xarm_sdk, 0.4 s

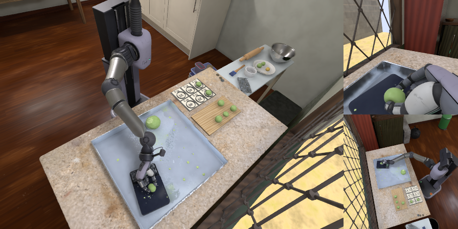R 600 -618 72, 73 -19 -65, -25 -97 0, 11, tips 12 22 105, 13 55 106, 5 36 61, -8 34 54. Base. Camera 701 -772 863, -24 54 -81, 85 52 10
arm.set_servo_cartesian([600.0, -617.8, 72.5, 179.8, -49.3, -14.1])
arm.set_gripper_position(115)
arm.move_thumb(12.4, 22.1, 104.6)
arm.move_index(12.9, 55.0, 105.7)
arm.move_middle(5.2, 36.2, 61.0)
arm.move_ring(-8.4, 33.8, 54.3)
base.move(0.0, 0.0, 0.0)

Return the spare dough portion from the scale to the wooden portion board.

arm.set_servo_cartesian([599.0, -617.5, 96.3, 179.8, -49.2, -14.2])
arm.set_gripper_position(79)
arm.move_thumb(12.4, 25.1, 103.7)
arm.move_index(12.9, 53.4, 105.4)
arm.move_middle(5.1, 36.3, 60.9)
arm.move_ring(-8.4, 33.9, 54.4)
